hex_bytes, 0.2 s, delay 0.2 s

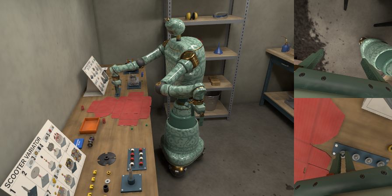R -303 797 1690, -1 100 -2, -55 1 84, 13. L 292 749 1129, 0 100 0, -24 0 97, 110. Base. Camera 832, -2 46 89, 100 4 0

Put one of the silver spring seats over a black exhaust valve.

69887E6D18077F0633FFF800800800800800800000800800800
